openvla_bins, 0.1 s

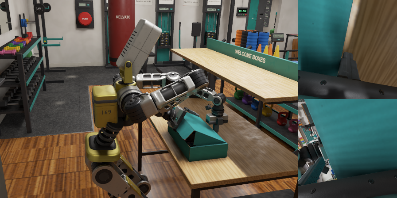R 229 137 1510, 85 40 35, -48 86 19, 110. L 373 199 1575, -2 94 33, 98 -5 21, 0. Base. Camera 750, 2 -94 -33

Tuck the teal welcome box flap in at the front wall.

125 127 127 127 126 132 254 128 128 128 128 128 128 0 128 128 128
